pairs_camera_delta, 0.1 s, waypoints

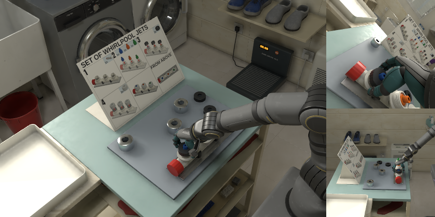R 74 138 1152, 7 72 69, -69 -47 55, 57, tips 13 5 105, 18 74 106, 3 74 105. Base. Camera 1849, -6 -71 -70

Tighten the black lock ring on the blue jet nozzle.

position x=+1 y=-4 z=-2 rotation rx=-2.5 ry=-29.4 rz=-28.2 grip=+1 thumb thumb_x=+0 thumb_y=-1 thumb_z=+0 index index_x=+0 index_y=+0 index_z=+0 middle middle_x=+0 middle_y=+0 middle_z=+0 | base forward=+0 left=-1 turn_left=+0.1
